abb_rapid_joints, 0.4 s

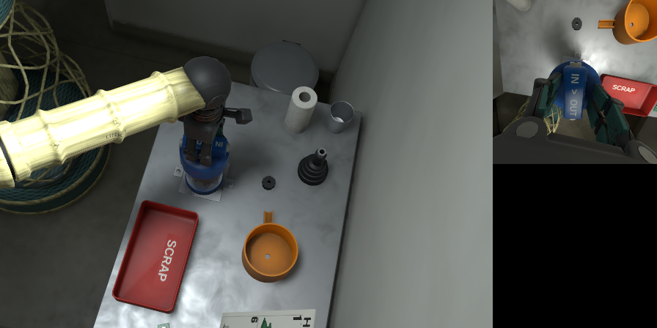R joints 114 40 65 98 -73 -78 -130, 780 -176 196, 0 0 -100, 5 -100 0, 57. Torso joints 667. Base. Camera 961 -616 1213, -8 39 -92, 93 36 7
MoveAbsJ [114.0,39.5,64.6,97.6,-73.0,-78.5,-130.5], vmax, fine, tool0;
g_MoveTo 57.2;
Set_torso [667.4];
Set_base [0.0,0.0,0.0];

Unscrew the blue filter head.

MoveAbsJ [117.0,38.4,60.3,97.7,-70.5,-76.0,-82.3], vmax, fine, tool0;
g_MoveTo 112.0;
Set_torso [669.5];
